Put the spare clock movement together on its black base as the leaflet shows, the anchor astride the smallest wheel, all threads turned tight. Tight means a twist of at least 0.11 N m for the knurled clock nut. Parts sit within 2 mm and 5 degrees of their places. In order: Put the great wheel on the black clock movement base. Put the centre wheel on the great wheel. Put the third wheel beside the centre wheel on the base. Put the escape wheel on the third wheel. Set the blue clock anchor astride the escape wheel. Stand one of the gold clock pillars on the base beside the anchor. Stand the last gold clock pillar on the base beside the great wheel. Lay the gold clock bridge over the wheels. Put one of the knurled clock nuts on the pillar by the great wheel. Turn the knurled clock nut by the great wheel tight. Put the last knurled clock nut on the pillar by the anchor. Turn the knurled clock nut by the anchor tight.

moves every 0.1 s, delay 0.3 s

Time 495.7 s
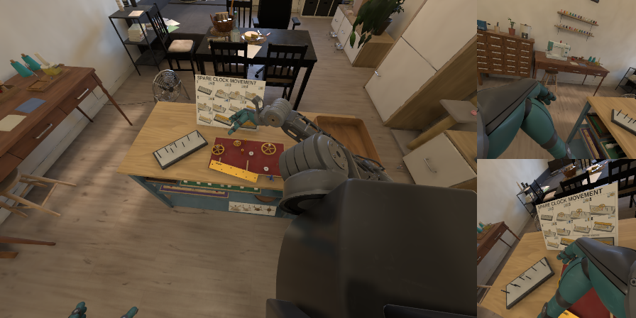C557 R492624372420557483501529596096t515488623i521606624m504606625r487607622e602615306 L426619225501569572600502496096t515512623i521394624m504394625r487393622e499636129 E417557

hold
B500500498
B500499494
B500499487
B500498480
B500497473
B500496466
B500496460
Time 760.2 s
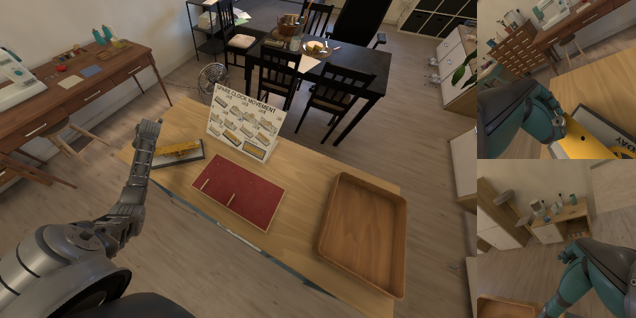C559 R626623171525557578582529451096t515488623i521606624m504606625r487607622e513615109 L383672371500600500597500476019t516470624i524437625m506435625r490460565e407640276 E536559

L498501499500556499500t499484495r500500497e456477473
L498501499501556499500t499485495r500500497
L497501499501555499500
L497501500500552499500r500499498
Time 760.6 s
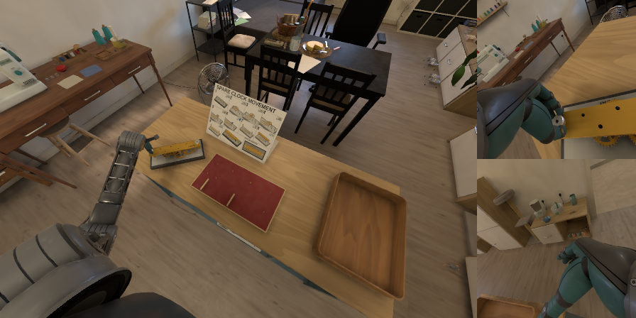C559 R626623171525557578582529451096t515488623i521606624m504606625r487607622e513615109 L383672371499600499552499414017t516469624i524438625m506435625r490460561e390637260 E536559

L498501500500549499500e477472514
L498501500500548499500
L498501500500548499500t498484495r500499499
L498501501499550499500
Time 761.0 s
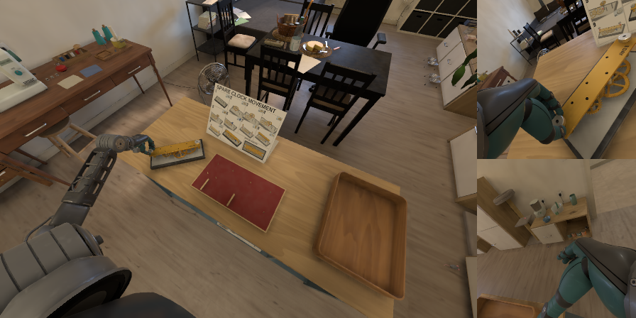C559 R626623171525557578582529452096t515488623i521606624m504606625r487607622e513615109 L383672370499600500478499402017t516469624i524437625m506436625r490459558e374624257 E536559

L499502501499553499500
L500502501500554499500r500499499
L500501501500552499500
L500500501499545499500
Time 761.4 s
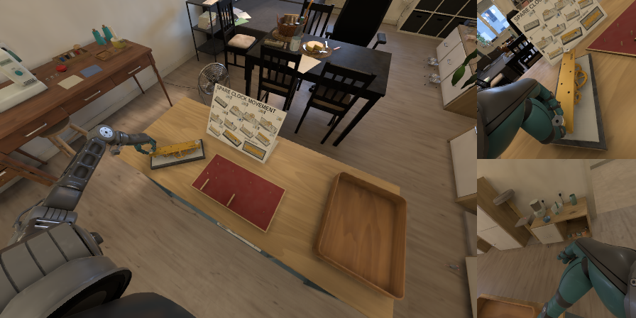C559 R626624171525557578582529451096t515488623i521606624m504606625r487607622e513615109 L382673370499600500421499439017t516469624i524438625m506436625r490458557e370616268 E536559

L500500501499527500500
L500500501500510500500
L500500500500502500500
hold
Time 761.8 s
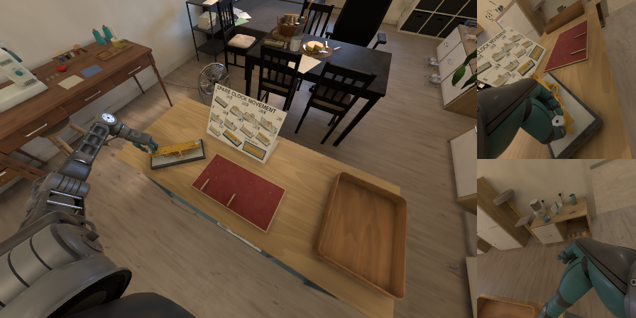C559 R626624171525557578582529451096t515488623i521606624m504606625r487607622e513615109 L382672371500600500400500502017t516470624i524438625m506436625r490457556e375608288 E536559

hold
L501501500500492500500t499489497i499504499m500505498
L501501500500482500500t500497499i500501499m500501499
L501501500499466500500t500501500i500499500m500499500
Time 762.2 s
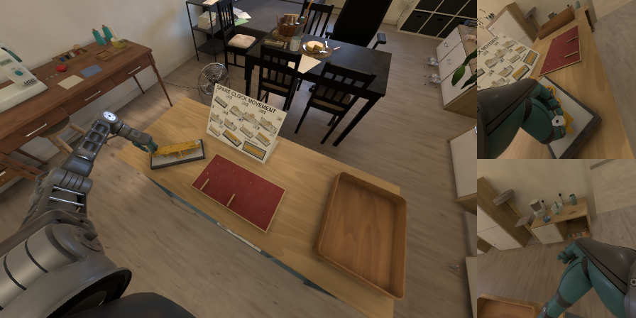C559 R626624171525557578582529451096t515488623i521606624m504606625r487607622e513615109 L382672370500600500400500506017t515469624i524438625m506436625r490457556e377607291 E536559

L500501500499452500500t500503500i500496500m500497500
L499500500500445500500t500504500i500494500m500494500
L499500499501445500500t500505500i500494500r500502505
L500499500501447500500t500503500r500501505e504525456
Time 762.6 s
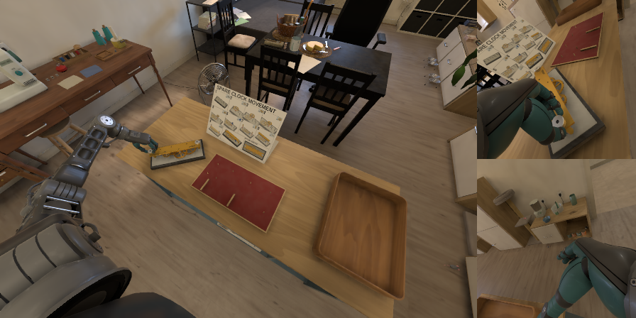C559 R626624171525557578582529451096t515488623i521606624m504606625r487607622e513615109 L382673371500600499404499473021t515472624i524437625m506435625r490457556e373610284 E536559

L500499501501450500500r500501505
L501499501501451500500r500501505e514524474
L500499501500451500500r500501505
L501499501500450500500
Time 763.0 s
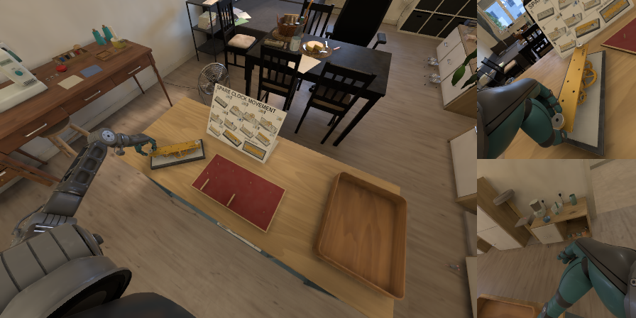C559 R626624171525557578582529451096t515488623i521606624m504606625r487607622e513615109 L382673370500600499448499414031t515476624i524430625m506429625r490458560e370618264 E536559

L501500501500447501500
L501500501500444501500
L501500501500443501500
L501499502500443501500
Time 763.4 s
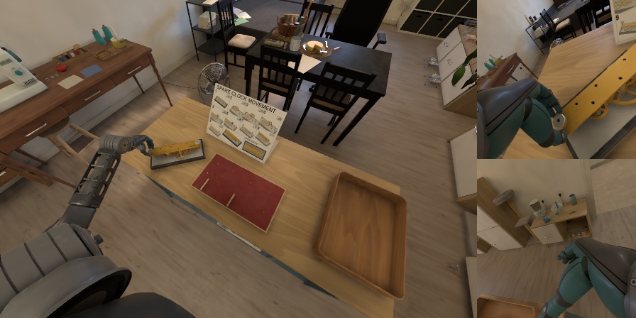C559 R626623171525557578582529451096t515488623i521606624m504606625r487607622e513615109 L382672370500600499515499401032t515477624i524430625m506429625r490459566e377627256 E536559

L501500501500443501500
L501500501499443501500
L501500500499443500500e539498549
L501499501499443500500
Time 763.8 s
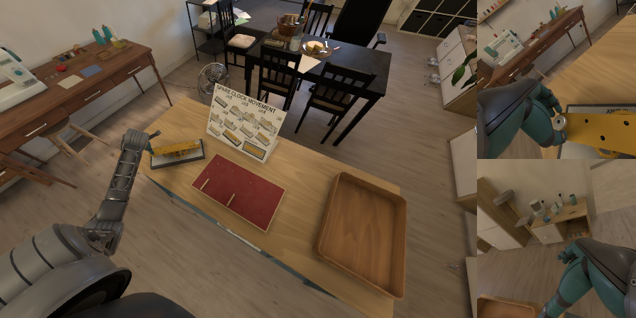C559 R626623171526557578582529451096t515488623i521606624m504606625r487607622e513615109 L382672371501600501582500442032t515477624i524430625m506429625r490459566e394638263 E536559

L500499500498443500500
L501499500498449500500
L502499500498469501500
hold
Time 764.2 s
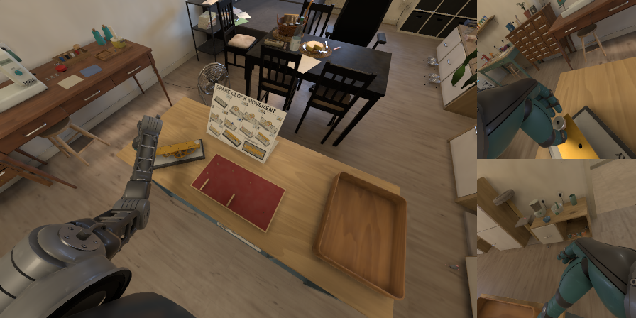C559 R626623171525557578582529451096t515488623i521606624m504606625r487607622e513615109 L382672371501600501596499528032t515477624i524430625m506429625r490459566e414637286 E536559

L500501498499499500500
hold
Lt500495500i500503500m500504500
L500500501500502500500
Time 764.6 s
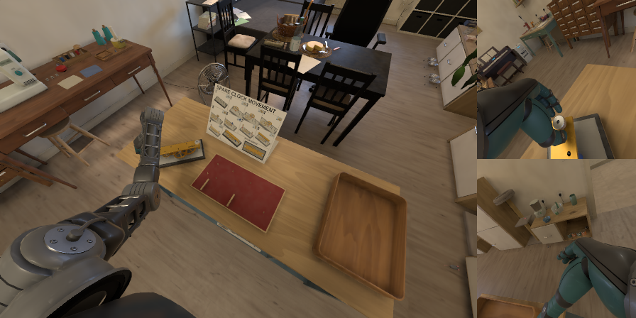C559 R626623171525557578582529451096t515488623i521606624m504606625r487607622e513615109 L382672370499600500585500553032t515477624i524430625m506429625r490459566e418633294 E536559

L500501500500504500500i500503500m500504500
L500501500500506500500t500496500i500503500m500504500
L501500500500508500500i500503500m500504500
L501500500500513500500t500501500i500503500m500504500
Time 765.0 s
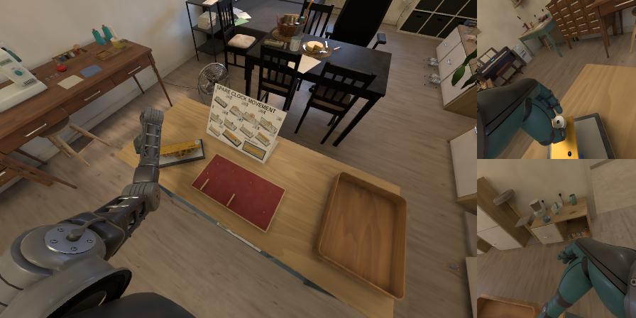C559 R626623171525557578582529451096t515488623i521606624m504606625r487607622e513615109 L382672370500600500586500552024t515472624i524432625m506433625r490459566e418633294 E536559

L500501499500521500500t500502500i500503501m500499500
L500501500500536499500i500504501e477513468
L500501500500548499500t501491498i499501499m500503499
L500501499500554500500t501484495i498505497m500509497r500500497
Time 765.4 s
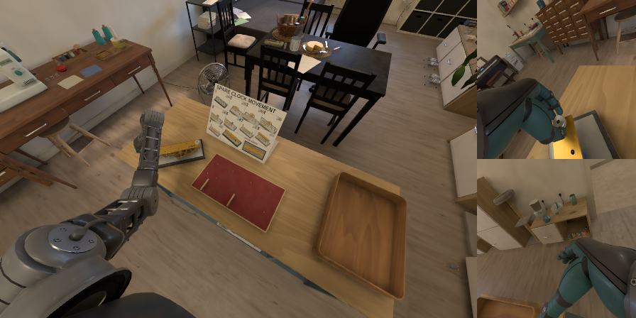C559 R626623171525557578582529451096t515488623i521606624m504606625r487607622e513615109 L382672370500600500592500538021t515472624i524435625m506435625r490459566e416635290 E536559

L500501499500555500500t502478493i498508497m500512496
L499500499500555499500t501476492i498511497m500512496r500500497e458495456
L499500499500555499500t501476491i499512496m499513495r500500497
L498500499501556499500
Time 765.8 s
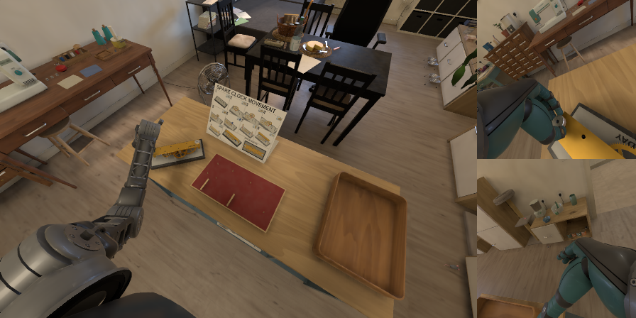C559 R626623171525557578582529451096t515488623i521606624m504606625r487607622e513615109 L382673370500600500596500472018t516469624i523436625m506436625r490459564e405640275 E536559

L498501500501556499500r500500497
L498501499501555499500i498510496r500499497
L498501500500554499500
L498501500500552499500r500499498
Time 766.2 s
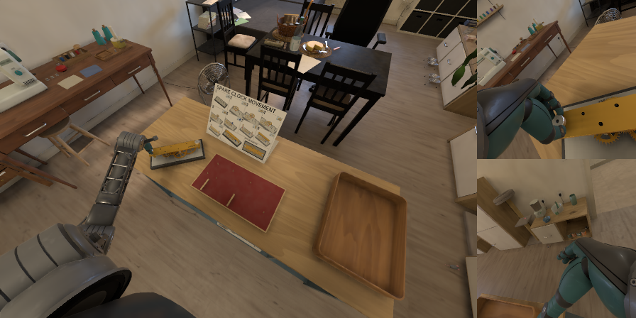C559 R626623171525557578582529451096t515488623i521606624m504606625r487607622e513615109 L383673370500600499548500412016t516469624i524438625m505436625r490459561e389636260 E536559

L498501500500549499500
L498501500500548499500t500476491r500499498e488480523
L498501500500548499500
L499501500500550499500
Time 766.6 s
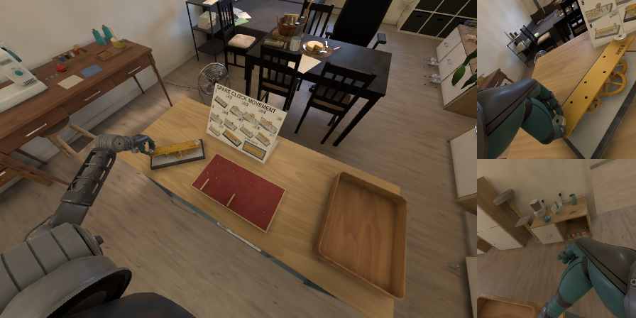C559 R626623171525557578582530452096t515488623i521606624m504606625r487607622e513615109 L383673370499600500467499406016t516468624i524437624m505437625r490458557e371621259 E536559

L499501500499553499500
L500501501499553499500
L500501501499551499500
L500500500499542499500
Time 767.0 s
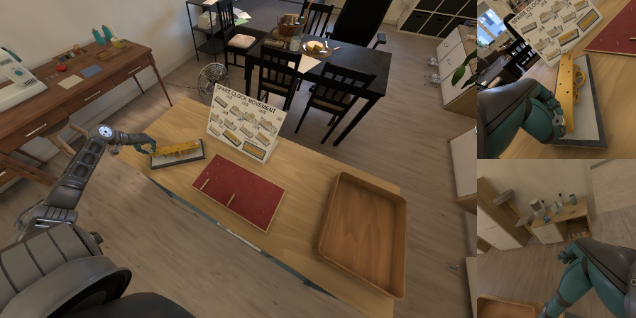C559 R626623171525557578582529451096t515488623i521606624m504606625r487607622e513615109 L382673370499600501419500442016t516468624i524437624m505436625r490457556e370616268 E536559

L500499500499524500500
hold
L500500500500501500500
Lt499476491i498510497
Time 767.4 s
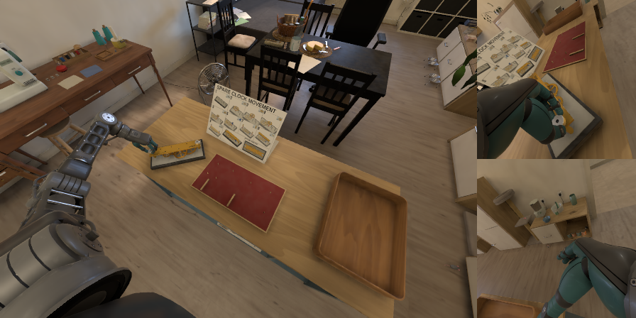C559 R626623172525557578582529451096t515488623i521606624m504606625r487607622e513615109 L382672371500600500400500503016t516469624i524437624m505437625r490457556e375608289 E536559

L501500500t498482494i499507499m501510496
Lt498484495i499506499m501509496
hold
L500501500500497500500t499490497i499503499m500506498
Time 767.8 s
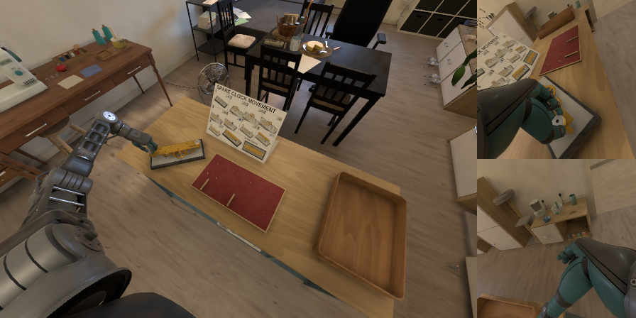C559 R626623171525557578582529451096t515488623i521606624m504606625r487607622e513615109 L382672371500600500400500506016t515469624i524437624m505436625r490457556e377607291 E536559

L500501500500490500500t500498500i500501500m499501500
L501501500500479500500t501501500i500498500m499499500
L501502500499463500500t501503500i500496500m499497500
L500501499500450500500t501505500i500493500m500494500r500501502
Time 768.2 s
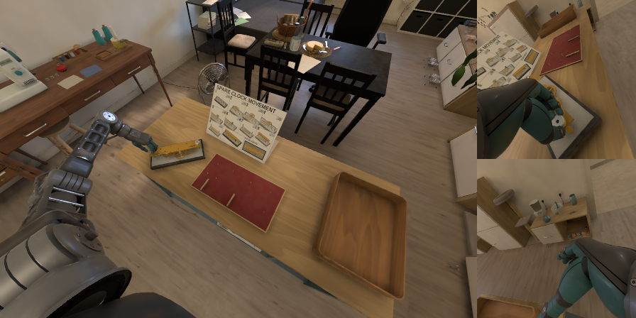C559 R626623171525557578582529451096t515488623i521606624m504606625r487607622e513615109 L382672371500600500400500502018t514470624i524437625m507436625r490457556e376607291 E536559

L499500498500444500500t501505500i500494500r500501505
L499499499501443500500i500497500r500502506e497523448
L500499501501446500500t500501500r500502506e506525458
L501499501501449500500r500501505
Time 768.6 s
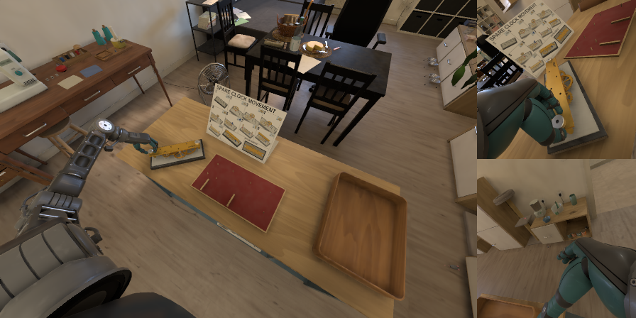C559 R626623171525557578582529451096t515488623i521606624m504606625r487607622e513615109 L382673370500600499413499450028t515475624i524432625m506431625r490458557e371613277 E536559

L501499501501451500500e514520477
L500499501501451500500
L501500501500449500500r500500501
L502501501500446501500
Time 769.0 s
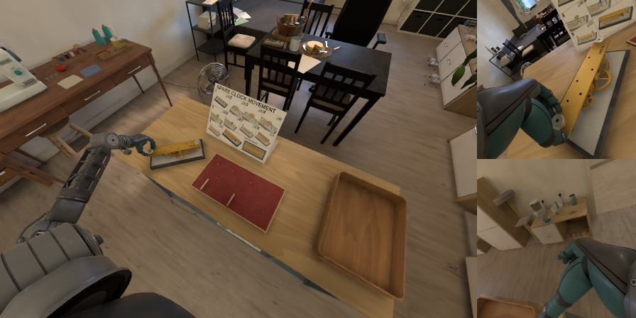C559 R626623171525557578582529451096t515488623i521606624m504606625r487607622e513615109 L382673370500600499471499404032t515477624i524430625m506429625r490460565e372621259 E536559

L501500501500443501500
L501499501500441501500
L501499501499440501500e544517538
L501499502499441501500
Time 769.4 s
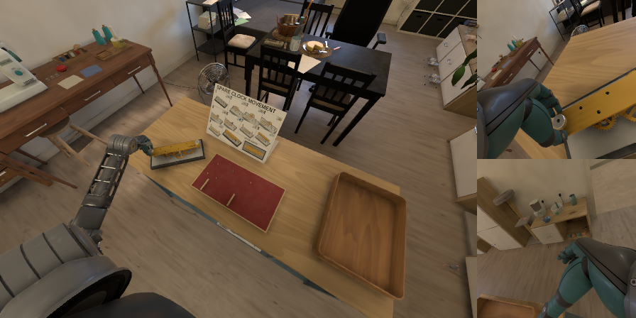C559 R626624171525557578582529451096t515488623i521606624m504606625r487607622e513615109 L382673370500600500542500409032t515477624i524430625m506429625r490460566e383632256 E536559

L501499501499450501500
L502499500499471501500
hold
L499501499499498500500
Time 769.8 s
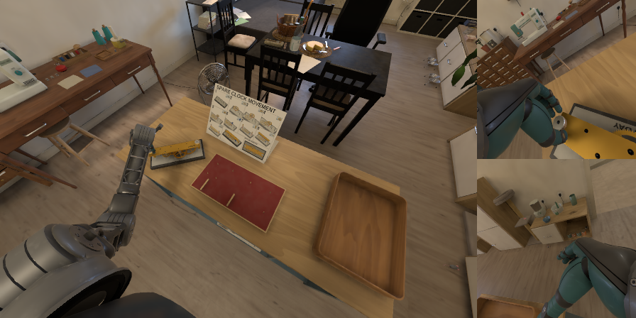C559 R626623171525557578582529451096t515488623i521606624m504606625r487607622e513615109 L382673371500600501595500470032t515477624i524430625m506429625r490460566e400640269 E536559

hold
hold
hold
L500501499500502500500t500496500i500503500m500504500
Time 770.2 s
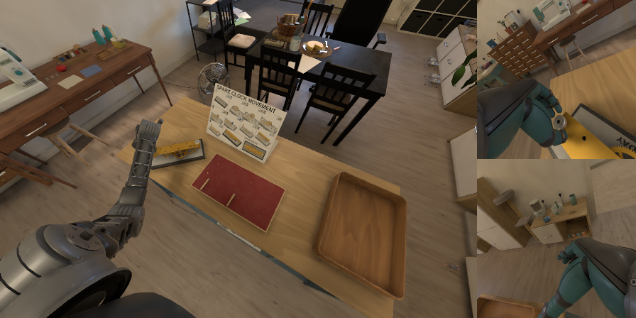C559 R626623171525557578582529451096t515488623i521606624m504606625r487607622e513615109 L382673370500600500599500486032t515477624i524430625m506429625r490460566e406640276 E536559

L500501499500504500500t500495500i500504500m500505500
L500501500500505500500t500495500i500504500m500505500
L500500500500507500500t500496500i500504500m500505500
L500500500500512500500t500496500i500504500m500505500
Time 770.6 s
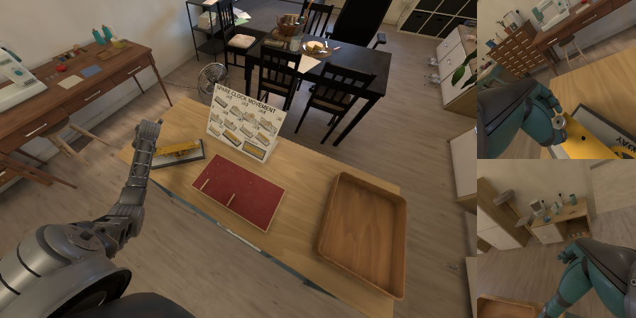C559 R626623171525557578582529451096t515488623i521606624m504606625r487607622e513615109 L382673370500600500599500484028t515475624i524431625m506432625r490460566e406640276 E536559

L500500500500519500500t500501500i500504500m501500500
L500501500500533500500t500499499i499500500m501502499e473497474
L500501499500548500500t500488497i499504499m500506498r500500499
L499501498500556500500t501478493i498508497m499511495r500500497
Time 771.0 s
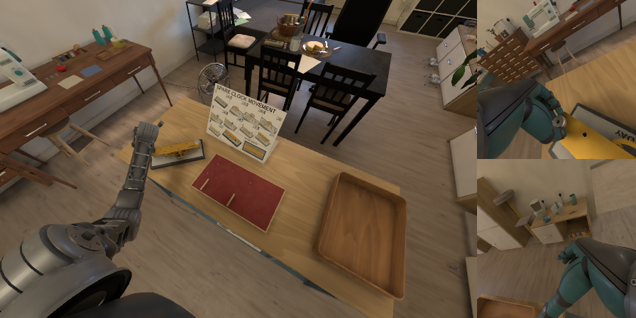C559 R626623171525557578582529451096t515488623i521606624m504606625r487607622e513615109 L382673370500600500596500471020t515472625i524436625m506436626r490460566e404640273 E536559

L499500499500557499500t502473490i498513496m499514494
L499500499500557499500r500500497
L499500499500557499500r500500497
L499500499501554499500r500500497
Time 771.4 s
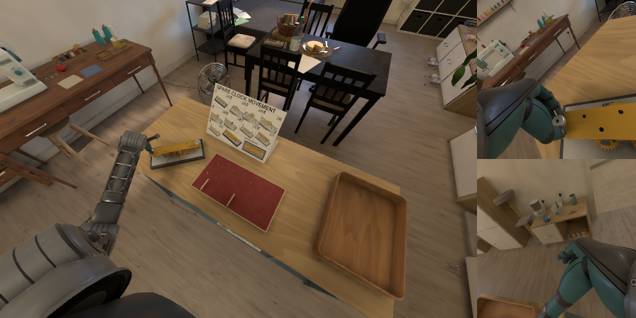C559 R626623171525557578582529451096t515488623i521606624m504606625r487607622e513615109 L382673370500600499549500413017t516469624i523437625m506437625r490460563e387635259 E536559

L499500500500550499500t500476491i498513495r500500497
L499500500500548499500
L499500500500548499500r500499497
L499500500500549499500
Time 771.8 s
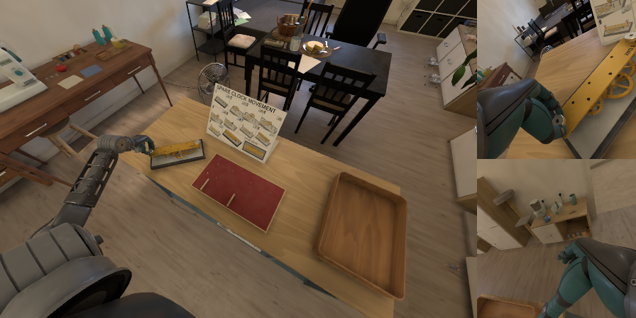C559 R626623171525557578582530452096t515488623i521606624m504606625r487607622e513615109 L382673370499600500484500401016t517469624i524437625m506437625r490460560e375625256 E536559

L499500500500553499500
L500500500500555499500t499476491r500499499
L501500500500553499500
L501500500500549500500
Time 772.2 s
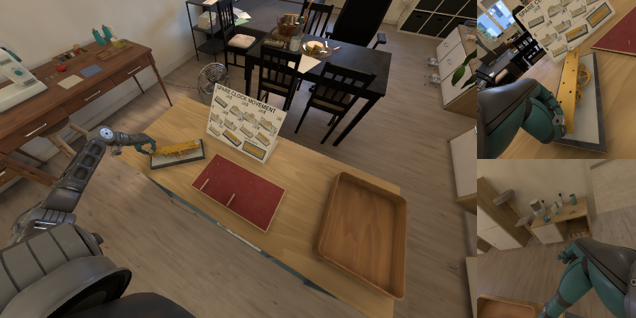C559 R626623171525557578582529451096t515488623i521606624m504606625r487607622e513615109 L382673371499600500425500434016t517469624i523437625m506437625r490459557e369616266 E536559

L500499499500533500500t497475490m500511495r499499499
L500499499499515500500
Lt494475491m500510496
hold
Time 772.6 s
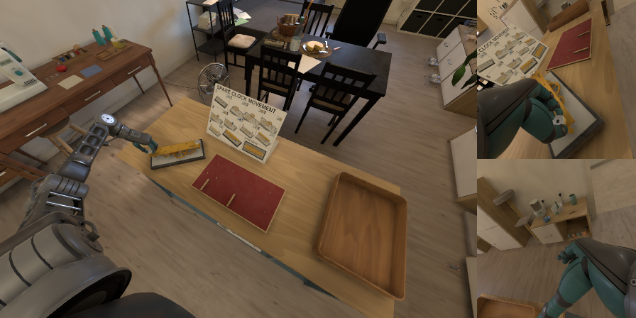C559 R626623171525557578582529451096t515488623i521606624m504606625r487607622e513615109 L382673371500600501400500499016t520469624i523437625m505439625r490458556e375609287 E536559

L500500499500500500500t493475491
hold
hold
Lt492476490m501511495
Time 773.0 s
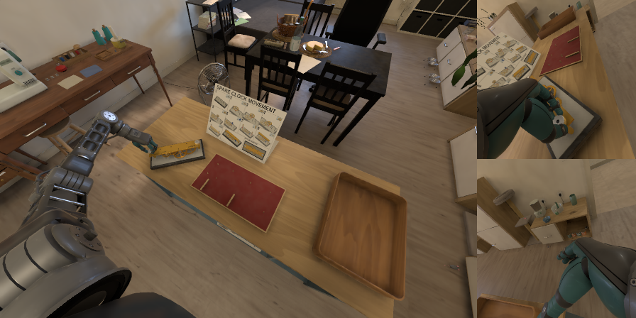C559 R626623171525557578582529451096t515488623i521606624m504606625r487607622e513615109 L382672371501600500400501505016t519469624i523437625m505438625r489457555e377607292 E536559

hold
Lt495485495i499508498m501507497
Lt500497500i500501500m500501500
Lt501501500i500498500m499498500
Lt500503500i500496500m499496500
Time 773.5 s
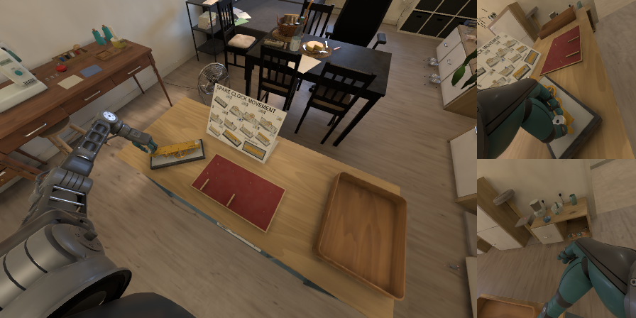C559 R626623171525557578582529451096t515488623i521606624m504606625r487607622e513615109 L382672371501600500400501505016t518469624i523437625m505438625r489457555e377607291 E536559

Lt499508500i500493500m500492500r500501502
Lt497508500m501492500r500501505
Lt497505500i500497500m502495500r501502507
Lt497501500m501499500r501502506
